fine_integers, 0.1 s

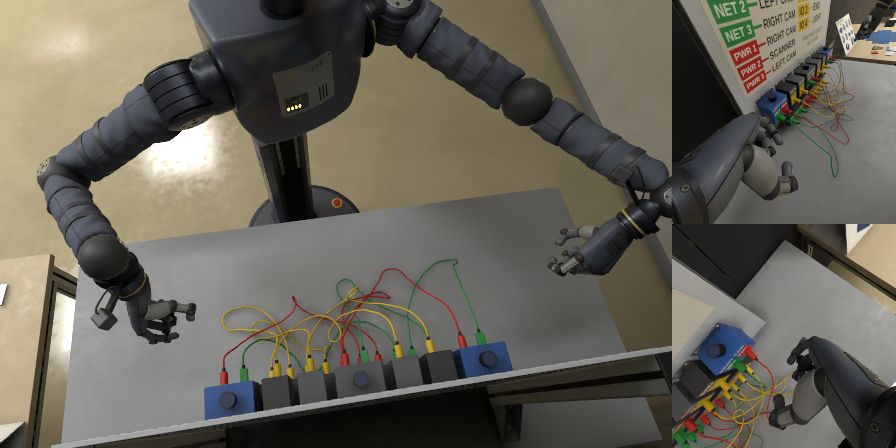R 393 -414 268, 47 61 -64, 5 -74 -67, 32, tips 15 14 108, 15 79 109, 6 43 74, -10 40 66, -21 40 60. L 620 291 297, -41 -25 -88, -52 86 0, 16, tips 17 -25 106, 17 -69 107, 7 -44 74, -10 -40 66, -22 -40 59. Base. Camera 666 -243 1108, -35 21 -91, 49 87 1
39253,-41419,26799,-23366,1696,-6059,3214,1531,1420,10830,1547,7932,10929,635,4336,7434,-1014,4021,6646,-2145,3957,5952,62009,29083,29681,7143,-25630,1803,1585,1737,-2527,10644,1720,-6859,10744,650,-4364,7413,-979,-3989,6649,-2171,-3959,5897,0,0,0

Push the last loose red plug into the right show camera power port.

done
